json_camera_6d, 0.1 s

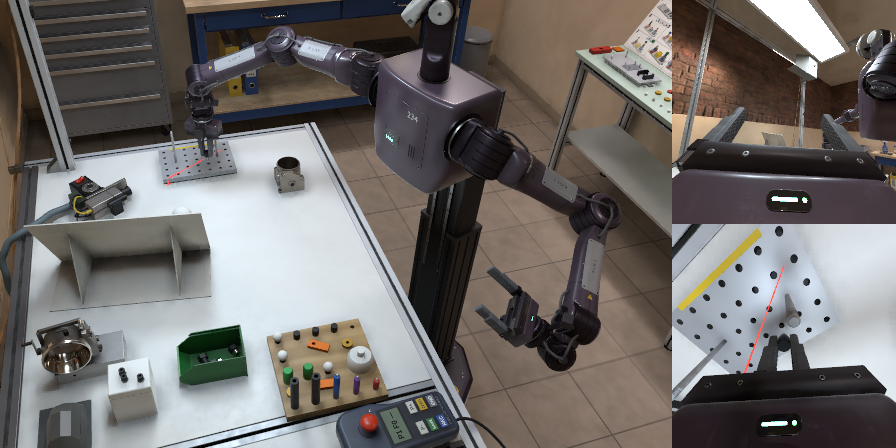R -433 -240 2106, -3 76 65, 98 16 -15, 17. L 321 141 1327, -75 -65 -15, 37 -60 71, 110. Base. Camera 1282, 3 -76 -65
{"right": {"position": [-0.433, -0.240, 2.106], "rotation": [0.213, -0.627, 0.749, 0.977, 0.158, -0.146], "gripper": 0.017}, "left": {"position": [0.321, 0.141, 1.327], "rotation": [0.551, -0.472, -0.688, 0.375, -0.597, 0.710], "gripper": 0.110}, "base": [0.000, 0.000, 0.000]}

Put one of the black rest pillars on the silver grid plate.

{"right": {"position": [-0.436, -0.240, 2.120], "rotation": [0.214, -0.631, 0.746, 0.976, 0.160, -0.145], "gripper": 0.009}, "left": {"position": [0.321, 0.142, 1.327], "rotation": [0.551, -0.471, -0.689, 0.375, -0.598, 0.708], "gripper": 0.110}, "base": [0.000, 0.000, 0.000]}
